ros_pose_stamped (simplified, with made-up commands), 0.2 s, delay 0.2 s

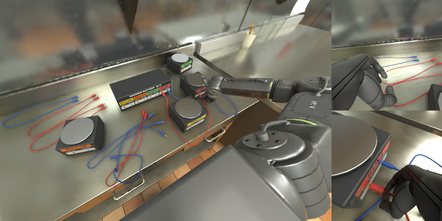R 446 -493 23, 41 30 -86, -3 -94 -35, 0, tips 14 32 90, 16 45 91, 6 37 56, -8 33 51, -18 33 46. L 559 360 210, 20 -51 -84, -94 -34 -2, 10, tips 15 -24 90, 14 -55 92, 5 -36 62, -8 -34 55, -18 -33 50. Base. Head -30 51. Camera 113 -39 554, 54 -32 -78, -51 -86 0
right_pose: {position: {x: 0.4464, y: -0.4926, z: 0.0229}, orientation: {x: -0.963, y: 0.053, z: -0.204, w: 0.168}}
right_gripper: {position: 0.0000}
right_thumb: {thumb_x: 0.0139, thumb_y: 0.0316, thumb_z: 0.0897}
right_index: {index_x: 0.0157, index_y: 0.0451, index_z: 0.0913}
right_middle: {middle_x: 0.0055, middle_y: 0.0366, middle_z: 0.0563}
right_ring: {ring_x: -0.0083, ring_y: 0.0333, ring_z: 0.0510}
right_little: {little_x: -0.0179, little_y: 0.0333, little_z: 0.0461}
left_pose: {position: {x: 0.5590, y: 0.3596, z: 0.2098}, orientation: {x: 0.782, y: -0.555, z: 0.239, w: 0.154}}
left_gripper: {position: 0.0097}
left_thumb: {thumb_x: 0.0146, thumb_y: -0.0236, thumb_z: 0.0901}
left_index: {index_x: 0.0144, index_y: -0.0554, index_z: 0.0915}
left_middle: {middle_x: 0.0053, middle_y: -0.0363, middle_z: 0.0624}
left_ring: {ring_x: -0.0085, ring_y: -0.0343, ring_z: 0.0550}
left_little: {little_x: -0.0182, little_y: -0.0329, little_z: 0.0497}
base: {forward: 0.0000, left: 0.0000, turn_left: 0.000}
head: {pan: -0.530, tilt: 0.894}

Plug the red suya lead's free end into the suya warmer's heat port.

right_pose: {position: {x: 0.4468, y: -0.4916, z: 0.0234}, orientation: {x: -0.963, y: 0.052, z: -0.204, w: 0.168}}
right_thumb: {thumb_x: 0.0158, thumb_y: 0.0416, thumb_z: 0.0848}
right_index: {index_x: 0.0177, index_y: 0.0353, index_z: 0.0859}
right_middle: {middle_x: 0.0055, middle_y: 0.0366, middle_z: 0.0546}
right_ring: {ring_x: -0.0083, ring_y: 0.0333, ring_z: 0.0493}
right_little: {little_x: -0.0173, little_y: 0.0344, little_z: 0.0443}
left_pose: {position: {x: 0.5618, y: 0.3596, z: 0.2082}, orientation: {x: 0.782, y: -0.554, z: 0.238, w: 0.155}}
left_gripper: {position: 0.0096}
left_index: {index_x: 0.0143, index_y: -0.0551, index_z: 0.0915}
left_middle: {middle_x: 0.0053, middle_y: -0.0364, middle_z: 0.0625}
left_ring: {ring_x: -0.0085, ring_y: -0.0344, ring_z: 0.0548}
left_little: {little_x: -0.0176, little_y: -0.0327, little_z: 0.0497}
base: {forward: 0.0002, left: 0.0000, turn_left: 0.001}
